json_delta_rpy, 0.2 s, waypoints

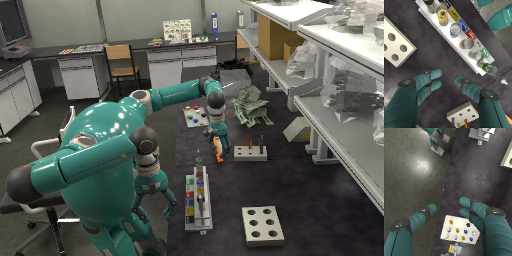R 360 -398 1100, 0 0 -100, 85 53 0, 42, tips 0 -30 146, 12 29 146, -12 29 147. L 421 133 1013, 0 -1 -100, -86 51 -1, 23, tips 0 20 146, 12 -20 147, -12 -20 147. Base. Camera 713 -1073 1702, -29 86 -42, 96 28 -8

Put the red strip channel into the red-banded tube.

{"right": {"position": {"x": 0.0, "y": -0.1, "z": 0.1}, "thumb": {"thumb_x": 0.0, "thumb_y": 0.8, "thumb_z": -0.3}, "index": {"index_x": 0.0, "index_y": 0.1, "index_z": -0.1}, "middle": {"middle_x": 0.0, "middle_y": -0.1, "middle_z": 0.1}}, "left": {"position": {"x": 8.8, "y": 40.8, "z": -5.0}, "rotation": {"roll": 0.5, "pitch": 0.0, "yaw": 14.5}, "thumb": {"thumb_x": 0.0, "thumb_y": 0.1, "thumb_z": 0.0}, "index": {"index_x": 0.0, "index_y": 0.2, "index_z": 0.0}, "middle": {"middle_x": 0.0, "middle_y": 0.4, "middle_z": -0.1}}, "base": {"forward": 0.0, "left": 0.1, "turn_left": 0.0}}
